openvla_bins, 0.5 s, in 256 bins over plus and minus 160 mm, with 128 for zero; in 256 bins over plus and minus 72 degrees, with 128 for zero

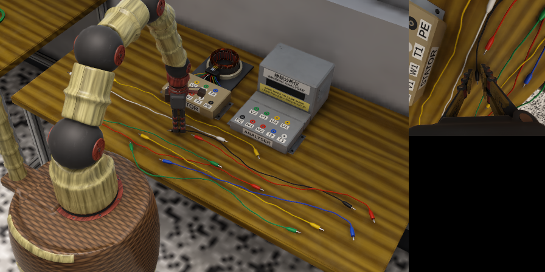R -90 -40 2057, -1 69 72, -3 72 -69, 20. Base. Camera 1511, 1 -68 -73

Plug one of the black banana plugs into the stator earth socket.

128 132 132 128 128 128 39 128 128 128
